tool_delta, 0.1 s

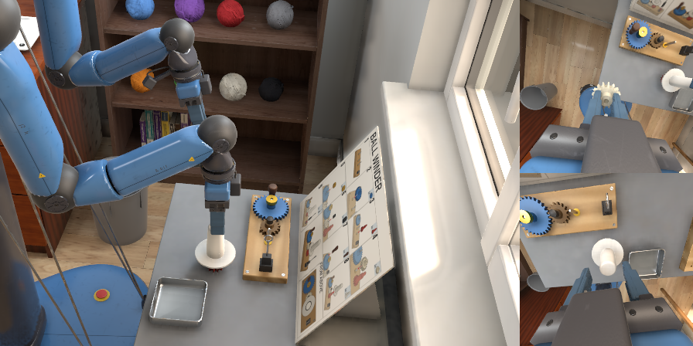R -33 972 977, 2 100 1, 1 1 -100, 58. L -91 916 1241, 22 97 -6, 0 -6 -100, 21. Base. Camera 1124, 4 65 76, 100 -6 0

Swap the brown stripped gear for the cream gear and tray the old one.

R525493494500500500481 L500500500500500500480 B500500500
